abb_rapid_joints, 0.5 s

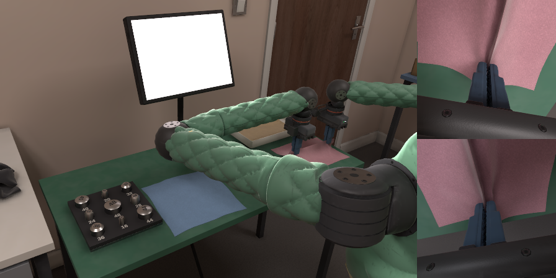R joints 86 49 -88 115 87 -90 -38, 698 -184 42, 0 1 -100, 97 25 0, 3. L joints 80 30 -82 114 83 -96 8, 654 -12 44, 0 0 -100, -97 -25 0, 3. Torso joints 475. Base. Camera -360 696 727, 83 -29 -48, -31 -95 4
T_ROB_R: MoveAbsJ [85.6,48.9,-87.6,115.1,86.6,-90.0,-38.3], vmax, fine, tool0;
T_ROB_R: g_MoveTo 2.9;
T_ROB_L: MoveAbsJ [80.3,29.7,-81.9,114.3,82.9,-96.2,8.1], vmax, fine, tool0;
T_ROB_L: g_MoveTo 2.7;
Set_torso [474.6];
Set_base [0.0,0.0,0.0];

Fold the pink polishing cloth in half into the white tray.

T_ROB_R: MoveAbsJ [88.9,48.8,-85.9,115.1,90.3,-93.1,-38.0], vmax, fine, tool0;
T_ROB_R: g_MoveTo 4.9;
T_ROB_L: MoveAbsJ [82.5,29.3,-78.6,114.4,86.4,-99.8,8.6], vmax, fine, tool0;
T_ROB_L: g_MoveTo 4.6;
Set_base [-0.1,0.0,0.0];
